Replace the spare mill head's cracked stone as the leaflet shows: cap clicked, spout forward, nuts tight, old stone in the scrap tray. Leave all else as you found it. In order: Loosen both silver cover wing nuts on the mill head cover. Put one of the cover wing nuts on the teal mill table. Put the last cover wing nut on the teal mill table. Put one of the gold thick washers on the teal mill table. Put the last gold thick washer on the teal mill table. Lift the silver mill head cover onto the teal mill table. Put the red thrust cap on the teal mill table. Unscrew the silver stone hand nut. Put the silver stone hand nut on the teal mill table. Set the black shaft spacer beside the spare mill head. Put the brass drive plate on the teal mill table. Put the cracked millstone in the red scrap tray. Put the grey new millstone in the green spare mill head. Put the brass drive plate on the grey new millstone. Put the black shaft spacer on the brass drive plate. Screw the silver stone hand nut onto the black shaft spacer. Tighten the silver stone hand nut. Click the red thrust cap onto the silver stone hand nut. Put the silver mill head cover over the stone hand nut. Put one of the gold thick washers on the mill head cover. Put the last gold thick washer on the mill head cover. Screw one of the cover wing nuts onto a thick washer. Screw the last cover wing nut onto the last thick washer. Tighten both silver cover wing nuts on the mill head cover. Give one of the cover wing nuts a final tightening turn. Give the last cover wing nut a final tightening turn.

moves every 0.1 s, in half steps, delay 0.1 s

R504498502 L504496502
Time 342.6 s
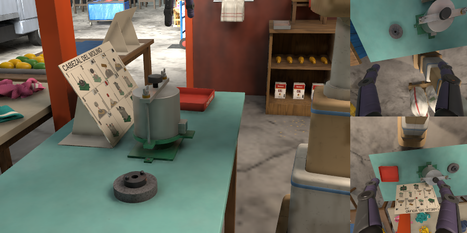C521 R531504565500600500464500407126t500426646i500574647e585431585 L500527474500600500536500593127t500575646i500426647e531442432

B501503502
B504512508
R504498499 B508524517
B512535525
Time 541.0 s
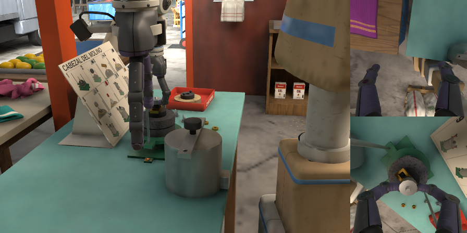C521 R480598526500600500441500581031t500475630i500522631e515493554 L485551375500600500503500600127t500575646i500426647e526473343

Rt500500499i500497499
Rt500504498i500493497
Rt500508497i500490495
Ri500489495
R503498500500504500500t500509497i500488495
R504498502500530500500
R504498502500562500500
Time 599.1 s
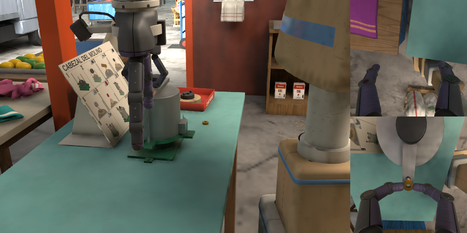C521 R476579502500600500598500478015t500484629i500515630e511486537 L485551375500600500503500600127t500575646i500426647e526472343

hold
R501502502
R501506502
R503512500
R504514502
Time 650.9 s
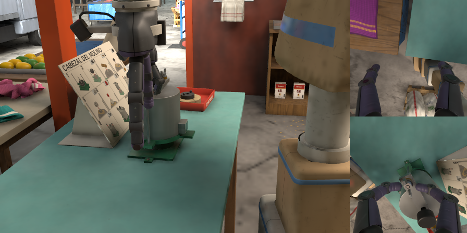C521 R475583503500600500427500568025t500479630i500521630e511482533 L485551375500600500503500600127t500575646i500426647e526472343

R504496502500528500500t500503500i500495500
R502496503500550500500t500502500i500495500
R502498503498572501500t500497499i500495500
R502498503500584500500t500501498i500496498
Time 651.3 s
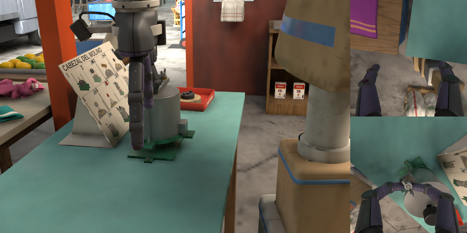C521 R475582503500600500449500586016t500483631i500515631e511484535 L485551375500600500503500600127t500575646i500426647e526472343

R504498502500588500500t500507496i500490494
R506498501500588500500t500512494i500484489
R506498501500590500500i500483489
R503498500500586500500t500508496i500485491
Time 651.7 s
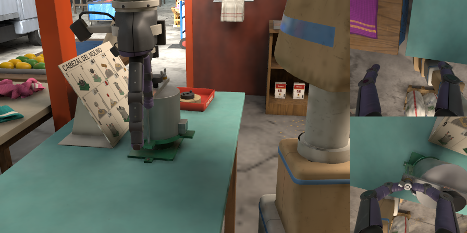C521 R475583503500600500510500599014t500484629i500514631e511488537 L485551375500600500503500600127t500575646i500426647e526472343

R503498500500586500500t500506496i500487492
R503496500500580500500t500508496i500485491
R503496500500572500500t500509495i500483489
R503498500498568501500t500510494i500482488
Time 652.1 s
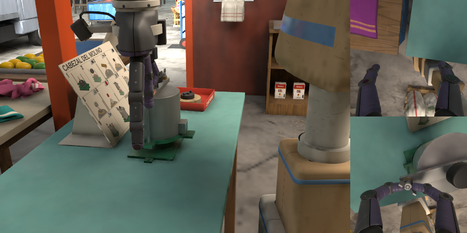C521 R475583503500600500564499577014t500484629i500514631e510491538 L485551375500600500503500600127t500575646i500426647e526472343

R503498500498568501500t500511494i500481487
R503496500500568500500e499498496
R501496502500568500500
R501496502500570500500
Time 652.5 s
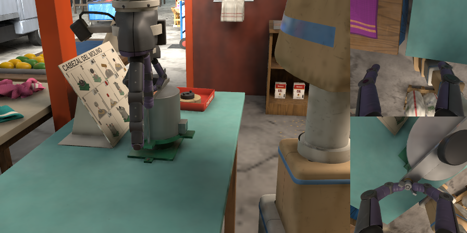C521 R476583503500600500592500539013t500484629i500514631e510492538 L485551375500600500503500600127t500575646i500426647e526472343

R501496502498570501500e500498497
R501496502498570501500t500512494i500479487
R501496502500568500500e499498498
R501496502500554500500
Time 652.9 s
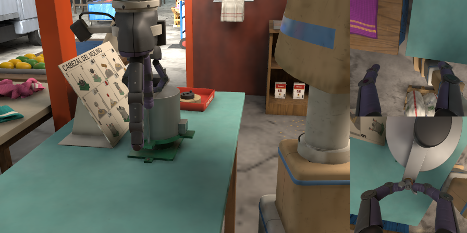C521 R476583502500600500600500492013t500484629i500514631e510492538 L485551375500600500503500600127t500575646i500426647e526472343

R502498503500536500500e499494496
R502498503498528501500
R504498502500500500500
hold
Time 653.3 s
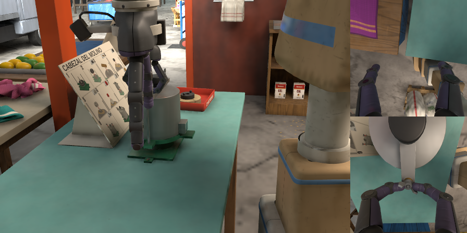C521 R475583502500600500596500471013t500485630i500514631e510491538 L485551375500600500503500600127t500575646i500426647e526472343

hold
Rt500513493
hold
Rt500512493i500480488
R502498503500492500500t500506497i500490495
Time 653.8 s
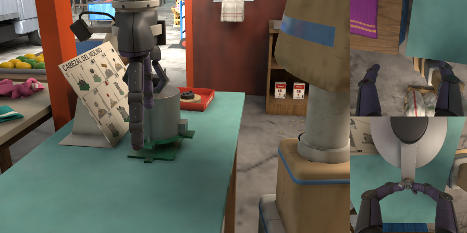C521 R476583502501600500597499475013t500485630i500514631e510491538 L485551375500600500503500600127t500575646i500426647e526472343

R502498503500478500500t500499500i500499500
R502496503500468503500t500497500i500502500
R504496502500466503500t500495500i500504500
R503478500500476500500t500492500i500510499
